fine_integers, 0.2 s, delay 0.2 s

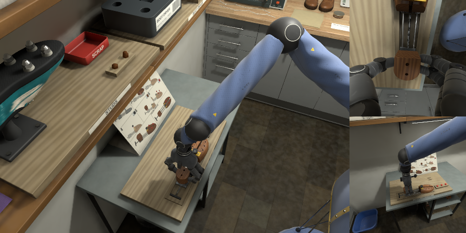R 779 100 90, 1 0 -100, -100 2 -1, 51, tips 0 -39 166, 15 34 164, -15 35 164. Base. Camera 536 659 1150, 29 -60 -74, -91 -41 -3
77875,10003,9038,-21939,22381,-91,5074,0,-3858,16578,1517,3395,16381,-1517,3536,16420,0,0,0

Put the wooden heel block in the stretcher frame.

77853,9935,8586,-21876,22426,-60,3555,0,-2857,16072,1517,2696,15982,-1517,2737,16021,-9,9,3
